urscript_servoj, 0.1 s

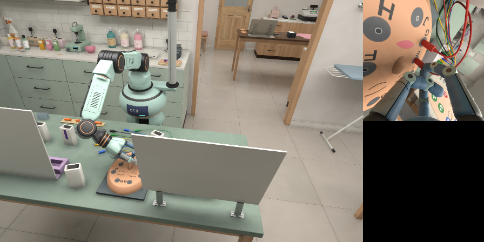R joints 3 59 62 60 71 -121, 626 171 74, -1 82 -58, 6 58 82, 14, tips 0 28 102, 7 3 144, -7 5 144. Torso joints 284. Base. Camera 1332 417 755, -84 -8 -54, -12 99 4
servoj([0.0519, 1.0313, 1.0878, 1.0444, 1.2458, -2.1179])
rq_move(230)
set_thumb([0.000, 0.028, 0.102])
set_index([0.007, 0.003, 0.144])
set_middle([-0.007, 0.005, 0.144])
set_torso([0.284])
set_base([0.000, 0.000, 0.0000])

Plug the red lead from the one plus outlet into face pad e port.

servoj([0.0517, 1.0288, 1.0909, 1.0441, 1.2451, -2.1184])
rq_move(222)
set_thumb([0.000, 0.028, 0.103])
set_index([0.017, 0.009, 0.145])
set_middle([-0.015, 0.009, 0.144])
